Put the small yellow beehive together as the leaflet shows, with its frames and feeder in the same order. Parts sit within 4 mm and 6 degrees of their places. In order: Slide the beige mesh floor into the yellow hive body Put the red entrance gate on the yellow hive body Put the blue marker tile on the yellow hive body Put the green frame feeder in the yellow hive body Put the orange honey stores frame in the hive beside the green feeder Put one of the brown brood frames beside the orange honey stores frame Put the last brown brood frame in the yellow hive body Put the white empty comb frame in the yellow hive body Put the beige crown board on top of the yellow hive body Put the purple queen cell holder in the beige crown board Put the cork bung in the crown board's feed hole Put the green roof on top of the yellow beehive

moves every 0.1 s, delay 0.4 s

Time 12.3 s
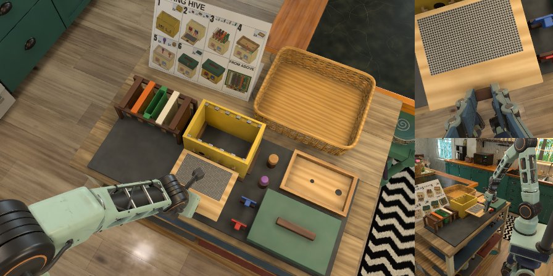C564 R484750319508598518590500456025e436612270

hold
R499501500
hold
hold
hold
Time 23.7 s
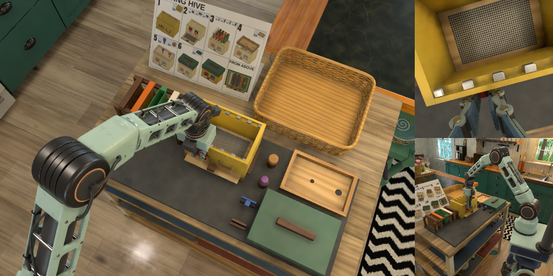C564 R491749359500600501590500457015e444631302

R500504500
R500503500
hold
hold
R500500500500500500500
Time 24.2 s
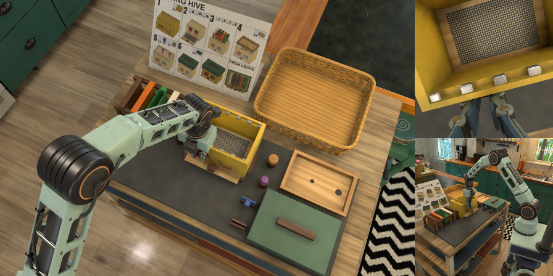C564 R491752359500600500590500457015e445633303

hold
hold
hold
R500501501500500500514
R500501500500500500512
R500500500
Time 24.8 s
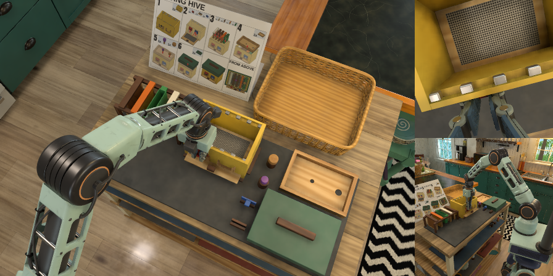C564 R491752359500600501590501457015e445633303

hold
hold
hold
R496490490
R494482479500500500506
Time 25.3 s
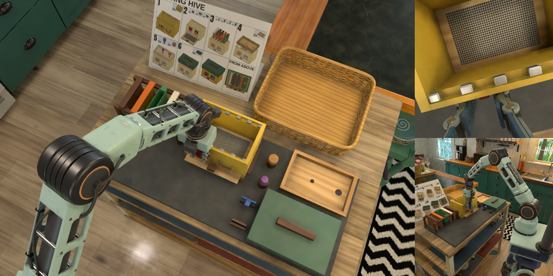C564 R491752359500600501590501457027e445633303

R508486471
R526497469500500500513
R538504469
R540506469500500500507
R540507469
R540508470501500499507
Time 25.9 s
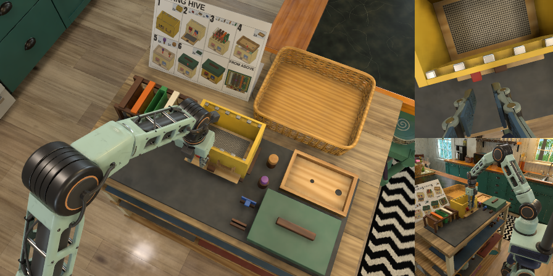C564 R491746352500600501590500457033e444627297

R539508471
R537507473501500499505
R531506477
R524504482
R515503488
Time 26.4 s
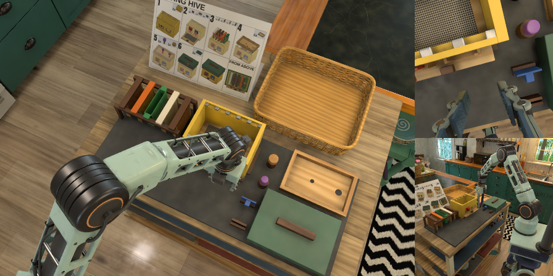C564 R513750335500600502590501457052e455629292

R510502493
R505500497
R501500499
hold
hold
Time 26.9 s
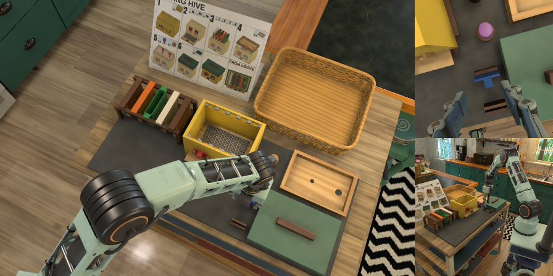C564 R528753324501600503590501457057e464633288

R500507500501500500480
R500516500501500500475
R500523499500500500500
R500524500
R500519500
